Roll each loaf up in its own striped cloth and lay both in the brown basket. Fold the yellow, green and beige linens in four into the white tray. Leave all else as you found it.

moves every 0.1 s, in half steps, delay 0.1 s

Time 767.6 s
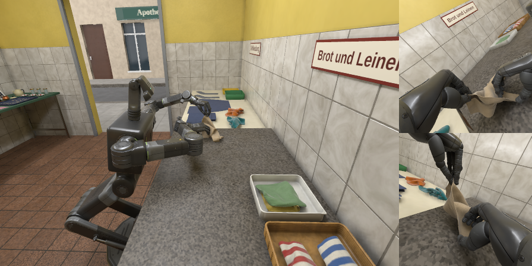C524 R503644569534581547587453517032t515523624i521570625m504571625r488571621l472573609e489613466 L510618591541586471430551551000t515459625i522449626m503453626r488453622l472452609e400609624

R500498502512506503500e497490506
R500500502512504503500e497494506
R500500502514506504500e497492506
R500498500513506506500
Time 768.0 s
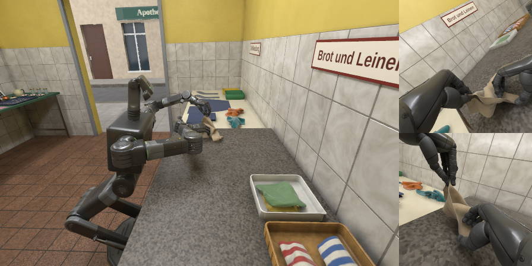C524 R503644570534578553589455509032t515523624i521570625m504571625r488571621l472573609e489611467 L510618591541586471430551551000t515459625i522449626m503453626r488453622l472452609e401609624

R500500500511506505500e499494506
R508498499508504503500
R514498500504502500500
R518498498
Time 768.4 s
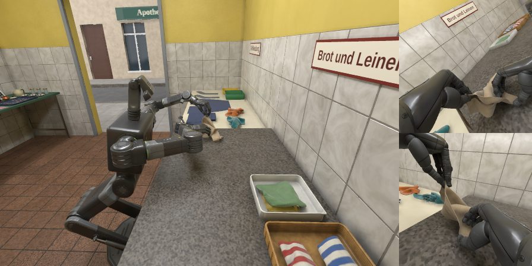C524 R505644571534575557590457504032t515523624i521570625m504571625r488571621l472573609e489611467 L510618591541586471430551551000t515459625i522449626m503453626r488453622l472452609e401610624

R514498498502500500500
R508498497
hold
hold
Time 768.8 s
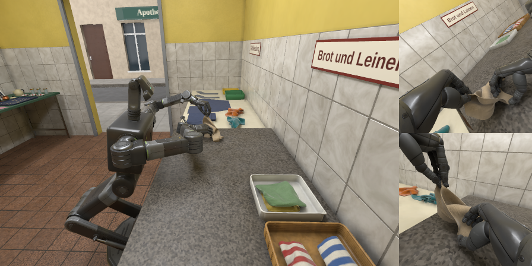C524 R507645571533575557590457504032t515523624i521570625m504571625r488571621l472573609e489611466 L510618591541586471430551551000t515459625i522449626m503453626r488453622l472452609e401610624

hold
hold
hold
hold
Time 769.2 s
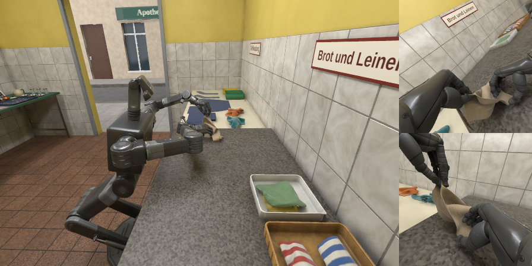C524 R507645571534575557590457504032t515523624i521570625m504571625r488571621l472573609e489611466 L510618591541586471430551551000t515459625i522449626m503453626r488453622l472452609e401610624

hold
hold
hold
hold
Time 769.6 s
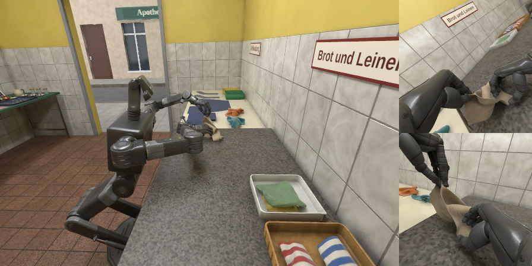C524 R507645571534575557590457504032t515523624i521570625m504571625r488571621l472573609e489611466 L510618591541586471430551551000t515459625i522449626m503453626r488453622l472452609e401610624

hold
hold
hold
hold
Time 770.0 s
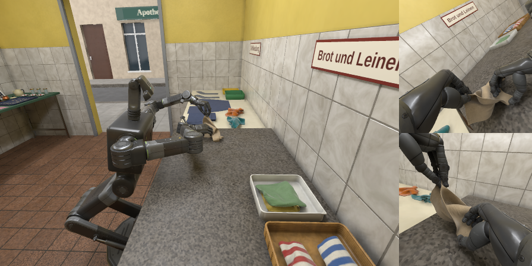C524 R507645571534575557590457504032t515523624i521570625m504571625r488571621l472573609e489611466 L510618591541586471430551551000t515459625i522449626m503453626r488453622l472452609e401610624

R490488495t500498500i500502500m500502500r500502500l500502500
R483478492t500494500i500506500m500506500r500506500l500506500
R479472490498502500500
R481476490
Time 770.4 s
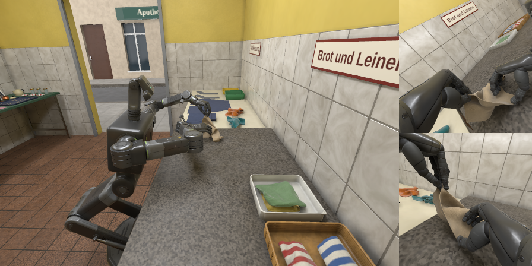C524 R505641569534575557590457503041t515519624i521575625m504575625r488575622l472578609e489609466 L510618591541586471430551551000t515459625i522449626m503453626r488453622l472452609e401610624

R487484494
R494492497
hold
hold
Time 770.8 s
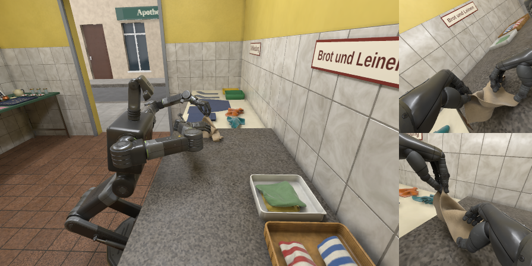C524 R503639569534575556590457503044t515517624i521576625m504576625r488577622l472579609e489608466 L510618591541586471430551551000t515459625i522449626m503453626r488453622l472452609e401610624

hold
R498498498
R498498496 L498496496 B500501500
R499498492 L499496494 B499502500
R501498490 L499498490 B499504500
R501498488 L499498488 B499505500
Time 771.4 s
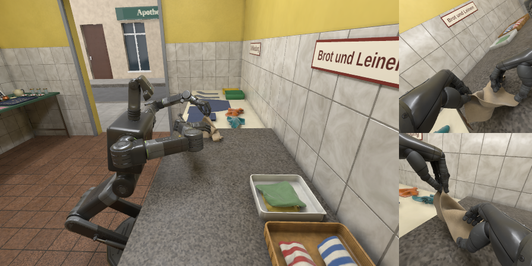C524 R503639569534575556590457503044t515517624i521576625m504576625r488577622l472579609e489608466 L510618591541586471430551551000t515459625i522449626m503453626r488453622l472452609e401610625

R502498486 L502498486 B499506500
R504498482 L502496482 B498507500
R502496480 L502496478 B498509500
R502496478 L502496478 B498510500
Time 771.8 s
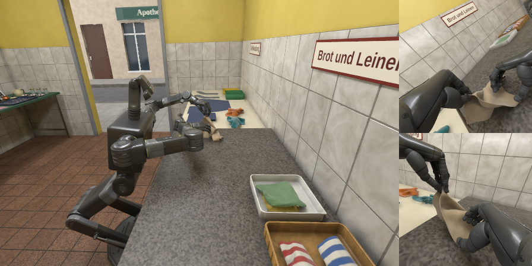C524 R503639569534575556590457503044t515517624i521576625m504576625r488577622l472579609e490607466 L510618591541586471430550551000t515459625i522449626m503453626r488453622l472452609e401609628

R505498476 L505498476 B497511500
R507498475 L505498472 B497512500
R505496470 L503496470 B497513500
R503498470 L505496470 B497513500
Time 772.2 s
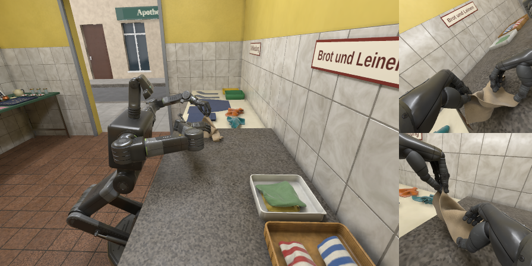C524 R503639569534575556590457503044t515517624i521576625m504576625r488577622l472579609e490607466 L510618591541586471430551551000t515459625i522449626m503453626r488453622l472452609e401608634

R505498468 L505498468 B497514500
R507496469 L506498466 B497515500
R507498469 L505496468 B496515500
R506498466 L506496466 B496516500
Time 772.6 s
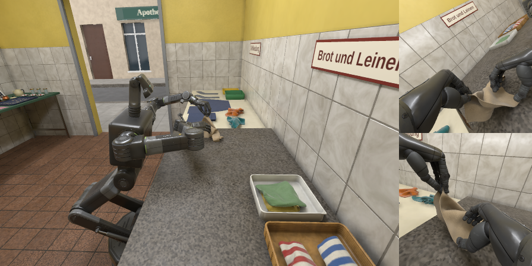C524 R504640569534575556590457503044t515517624i521576625m504576625r488577622l472579609e490606466 L510618591541586471430550551000t515459625i522449626m503453626r488453622l472452609e403607640

R506496464 L506496464 B496516500
R508498465 L506498464 B496516500
R508500465 L508498465 B496516500
R506498464 L506496462 B497516500
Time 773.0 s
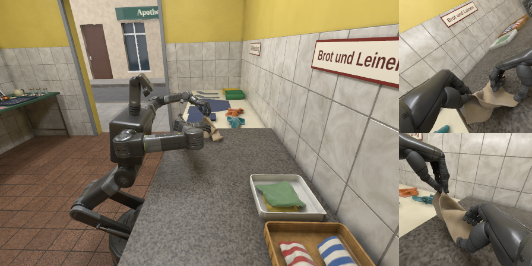C524 R503640568534575556590457503044t515517624i521576625m504576625r488577622l472579609e490606466 L510618591541586471430550551000t515459625i522449626m503453626r488453622l472452609e404606647

R506498466 L506496466 B497516500
R508498467 L506498466 B496516500
R506498466 L506498466 B496515500
R503496468 L506496466 B497515500
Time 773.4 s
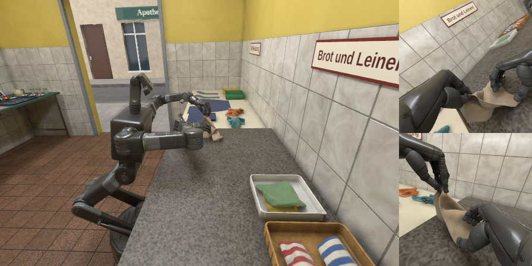C524 R503640569534575556590457503044t515517624i521576625m504576625r488577622l472579609e489605466 L510618591541586471430550551000t515459625i522449626m503453626r488453622l472452609e407604654

R505496468 L505496468 B497514500
R507498471 L505498470 B497514500
R505498472e499488476 L503498472 B497513500
R505498474e498486478 L503496472 B497512500
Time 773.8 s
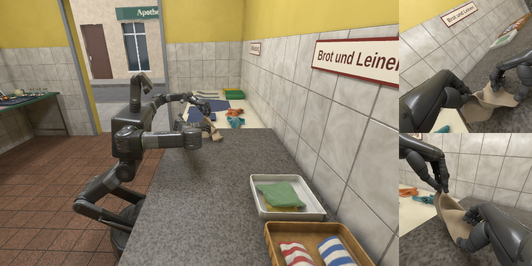C524 R503640569534575556590457503044t515517624i521576625m504576625r488577622l472579609e487604466 L510618591541586471430550551000t515459625i522449626m503453626r488453622l472452609e410603660

R505498476e498488480 L505498476 B497510500
R502498478e500492482 L504498478 B498509500
R502496480e500492486 L502496480 B498509500
R504498482e499492488 L502498482 B498508500
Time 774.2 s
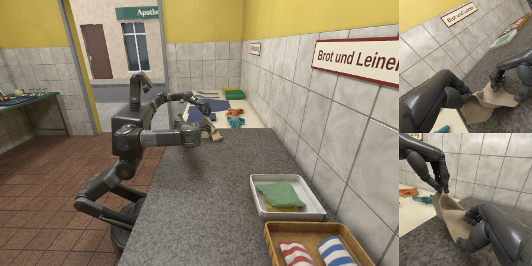C524 R503640568534575556590457503044t515517624i521576625m504576625r488577622l472579609e486602465 L510618591541586471430550551000t515459625i522449626m503453626r488453622l472452609e412602664

R501498488e499492490 L500498486 B499506500
R499498488e499494492 L499496488 B499505500
R499498490 L501496490 B499503500
R499498494 L499498494 B499502500
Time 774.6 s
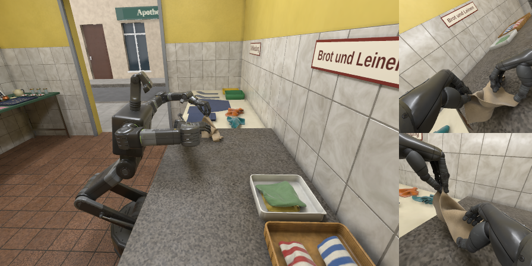C524 R503640569534575556590457503044t515517624i521576625m504576625r488577622l472579609e485601465 L510618591541586470430551551000t515459625i522449626m503453626r488453622l472452609e413601665

L498498496
hold
hold
hold
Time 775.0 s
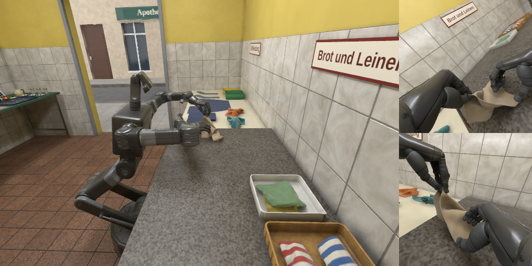C524 R503640569534575556590457503044t515517624i521576625m504576625r488577622l472579609e485601466 L510618591541586471430551551000t515459625i522449626m503453626r488453622l472452609e413601666

hold
hold
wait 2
R496498498502504498500e501486510 L498494498
R494496497506508499500e500472520 L496490500
